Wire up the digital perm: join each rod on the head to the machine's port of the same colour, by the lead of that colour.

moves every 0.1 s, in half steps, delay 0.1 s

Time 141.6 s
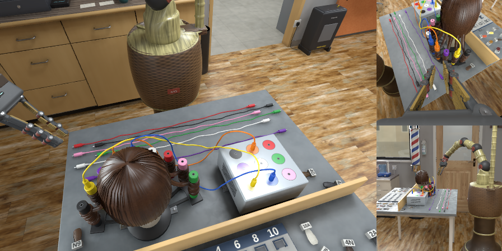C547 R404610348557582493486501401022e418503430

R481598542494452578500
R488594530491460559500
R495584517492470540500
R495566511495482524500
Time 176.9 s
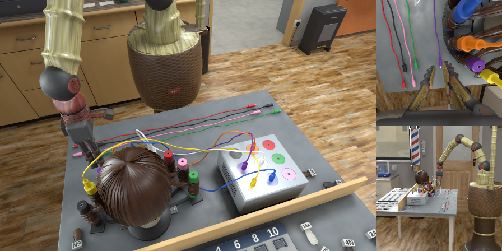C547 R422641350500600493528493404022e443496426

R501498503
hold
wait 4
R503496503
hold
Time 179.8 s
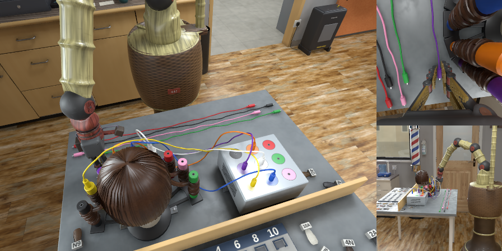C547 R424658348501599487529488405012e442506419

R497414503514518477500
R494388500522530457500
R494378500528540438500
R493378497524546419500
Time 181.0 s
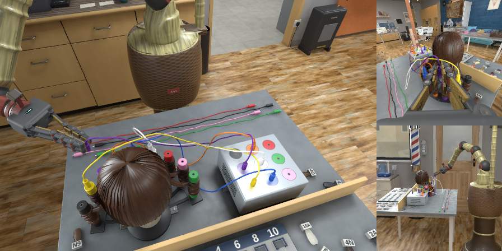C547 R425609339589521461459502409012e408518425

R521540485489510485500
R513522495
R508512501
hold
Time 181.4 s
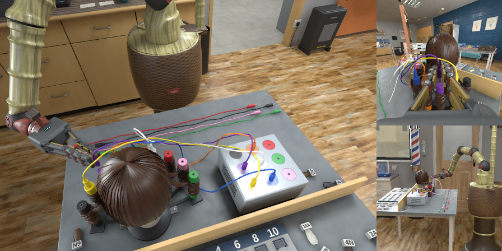C547 R430617334588504452452500412012e407530420

hold
hold
hold
R501502503
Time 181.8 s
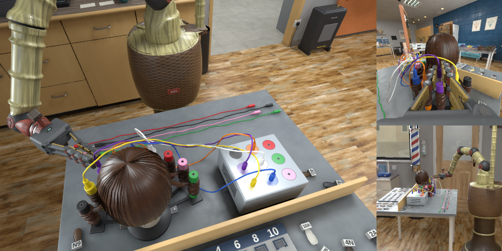C547 R430618334588504452452500412012e407531420

R501508503
R502512501
R502514501
R502514501
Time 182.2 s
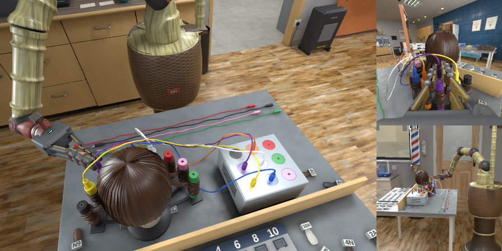C547 R430620334588504452452500412012e407532420

R501514503
R501514503
R501518503
R501520503
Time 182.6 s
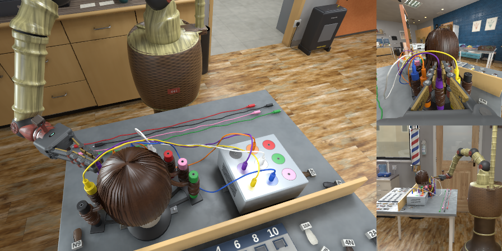C547 R430622334588503452452499412012e406535419

R501522503
R503520503
hold
hold
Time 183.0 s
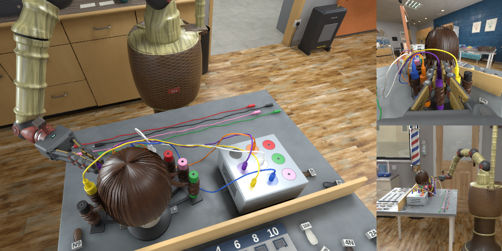C547 R430624334588502452452499412012e406538418

R501506503
R501498503
R501494503
hold
hold
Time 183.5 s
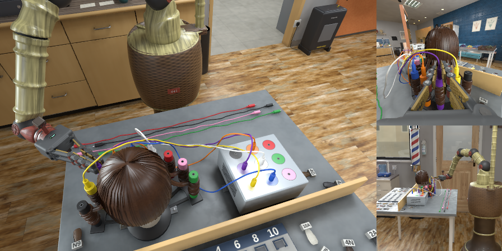C547 R430624334588503452452500412012e406537418

R500494504499500502510
hold
hold
hold
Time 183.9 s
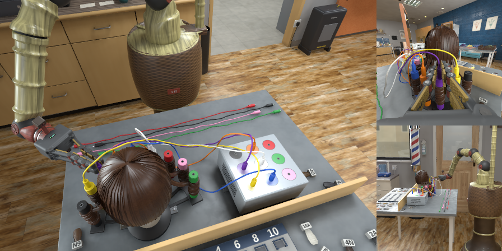C547 R430624334588504452452500412012e406536419

hold
hold
R498496504
R490494509
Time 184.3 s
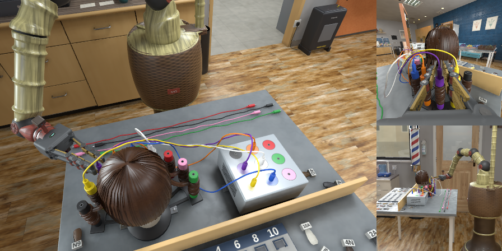C547 R429623334588504452452499412022e406535419

R479482515503500503500
R470462520506496507500
R464436529511488520500
R462416541522478537500
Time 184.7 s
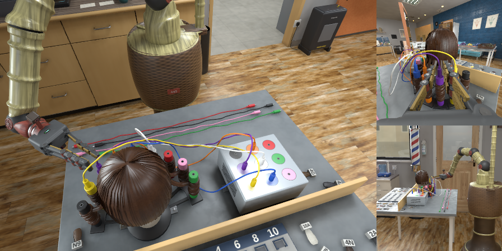C547 R425620337588507453453500412022e404532421

R453418556529470557500
R443450576532462576500
R435492586529458588500
R433528585522456595500
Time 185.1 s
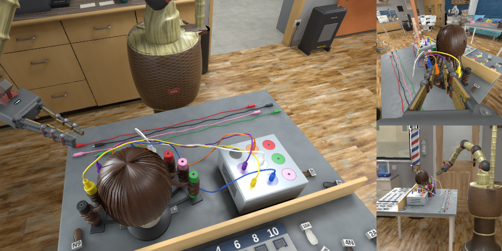C547 R415607348585546475470503405022e409509430

R435556584513454596500
R437572585502452596500
R443582581494452588500
R450586575489454575500
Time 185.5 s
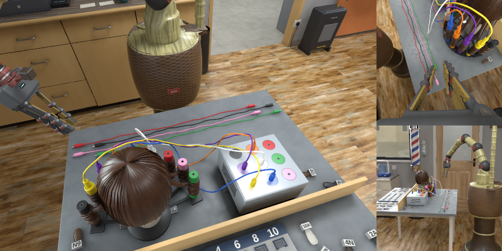C547 R401617365541591502499503400022e422493436

R457582562488462556500
R468574547490474535500
R479558530494486519500
R488544519
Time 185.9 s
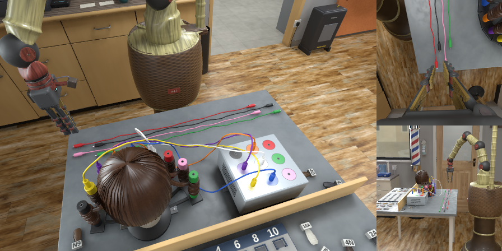C547 R392634378502600500525499403022e429489441

R494526510500498504500
R499512508
hold
R503498503
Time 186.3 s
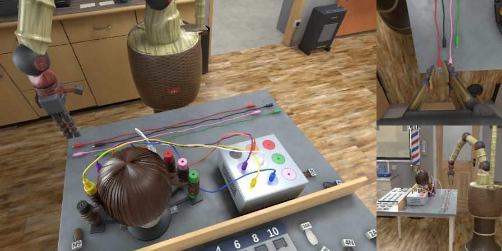C547 R390641381498600499527500404022e428491440

hold
hold
hold
R502510501
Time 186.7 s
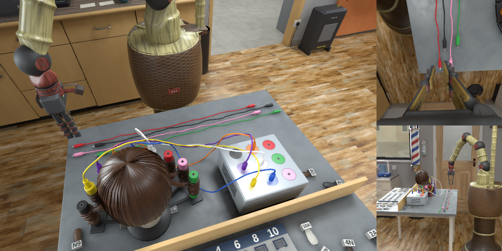C547 R390641381497600499527500404022e428491440

R502526501
R504548502
R504558502
R505556504
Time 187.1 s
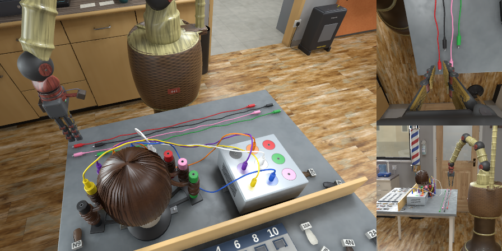C547 R391647381497600499527500404022e427495437

R504542502
R502524501
R501514503498498499478
R501506503
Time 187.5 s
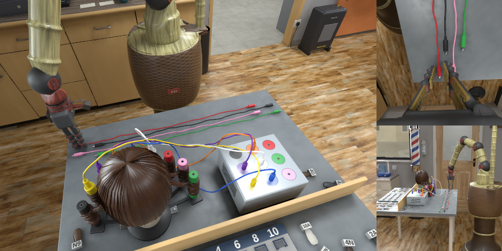C547 R391657381498600500527500404022e424501433

R501504503
hold
hold
hold
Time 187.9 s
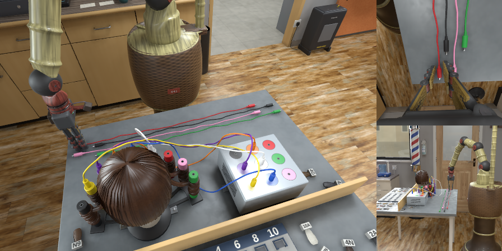C547 R391659381498600499528500404020e424502432

hold
hold
hold
R501486503
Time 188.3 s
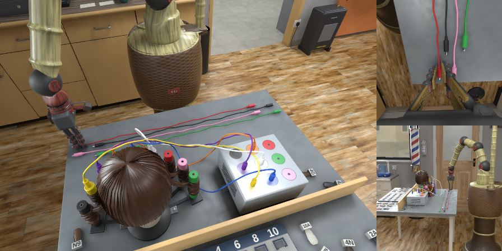C547 R391659381498600499528500404012e424502432

R503470503502498501500
R506440502506488502500
R509414499510474502500
R518386492519450501500
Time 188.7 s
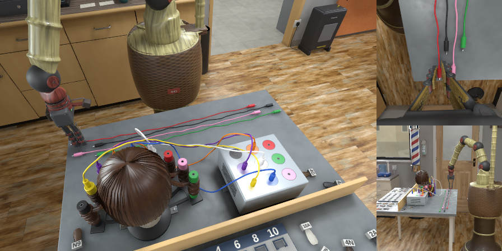C547 R392653381497600501531501405012e426499434

R530374491532430502500
R543376485539414505500
R554388483545408507500
R566404482546404510500
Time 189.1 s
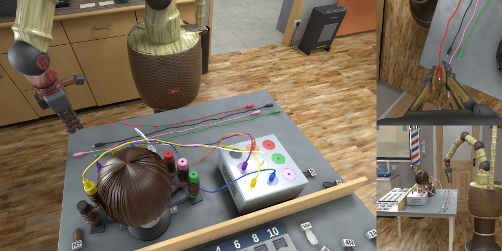C547 R397630378491598517570518431012e436489436

R573416480547404513500
R580428479550404516500
R584438478550406520500
R591448479548408524500
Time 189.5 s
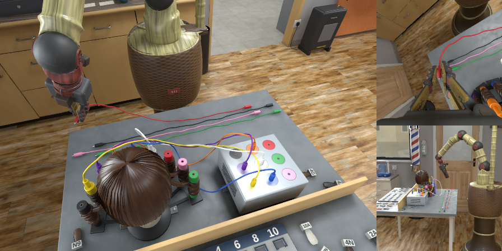C547 R411612374465588534593537499012e452486432

R595456478549408529500
R600466478549410533500
R603474475547410539500
R608482473545412544500
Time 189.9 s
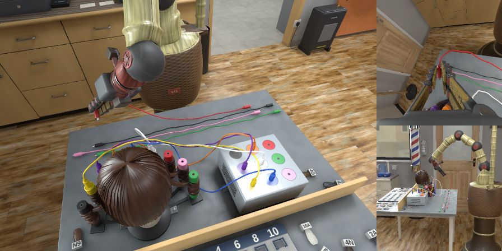C547 R430603368429566526562540567012e472487430

R614490471540414549500
R621500468536416554500
R625512465531420556500
R623526459523430555500
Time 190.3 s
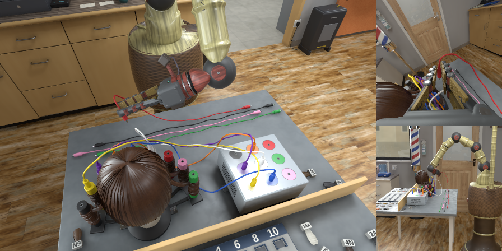C547 R454601361407535489498524597012e494494430

R613538457515440547500
R588548458510458534500
R562550465504474521500
R533546472503486510500
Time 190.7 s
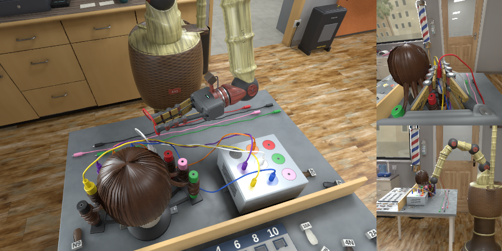C547 R477608352412508453454503588012e512509426

R512538481
R502524490
R499512497
R498502499
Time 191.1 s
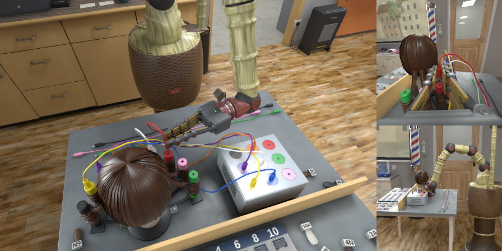C547 R482617348414504448448500586012e516518422

hold
hold
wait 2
R496498500
R493498501
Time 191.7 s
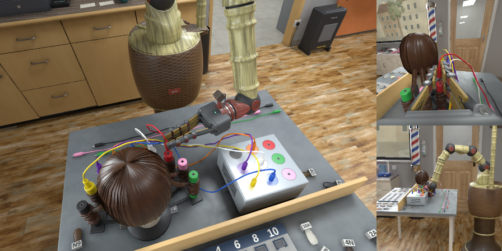C547 R482618347415504448448500585012e516519422

hold
hold
hold
R497502501
R497508501502500501500
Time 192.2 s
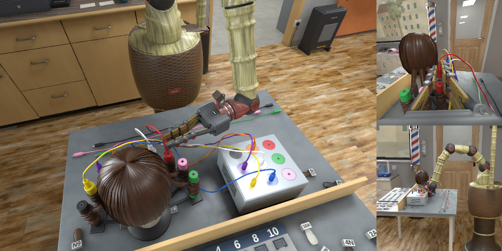C547 R481618347415504448448500585012e516519422

R497512503
R497514503502500501500
R497516503
R497516501
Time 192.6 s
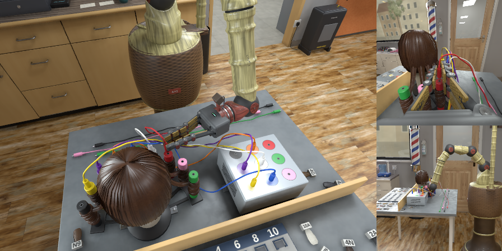C547 R481621348415504448448499586012e517521421

R497516501
R497518501
R496520500
R496522500
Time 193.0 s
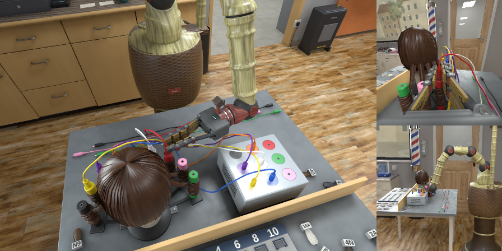C547 R482623348414503448448499586012e517524420

R496520500
hold
hold
R495506502
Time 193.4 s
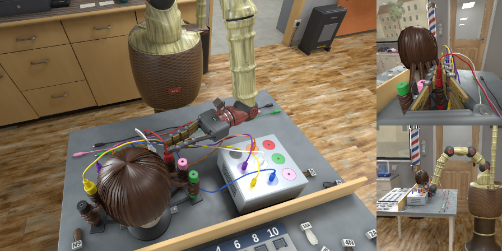C547 R482624347414502449448499586012e518526419

R497498501
R497496501
R497494501
hold
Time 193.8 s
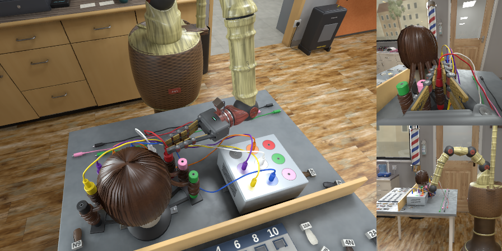C547 R482624347414504449449498586012e518525420

hold
R497494503500500500510
hold
hold
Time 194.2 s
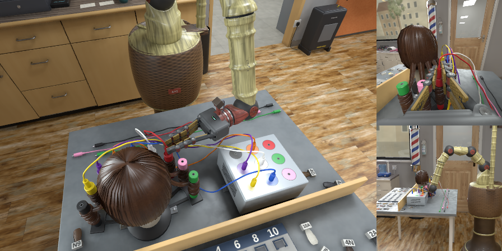C547 R482624347414504448448498586012e517524420

hold
R499498502
hold
R503498503
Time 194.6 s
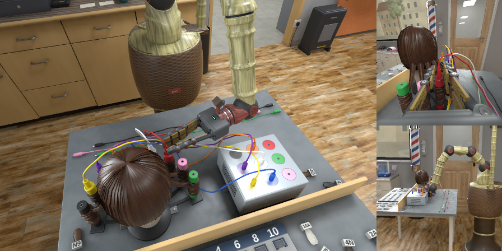C547 R482623348414504448448498586022e517524420

R508496507
R517486516
R529468525
R538446535
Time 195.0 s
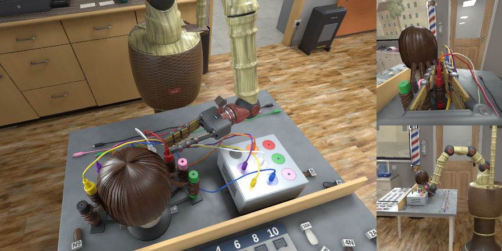C547 R484623349414504448448498586022e519523421

R542426545501502498500
R553426561507504492500
R565440579515510485500
R577464592526516474500
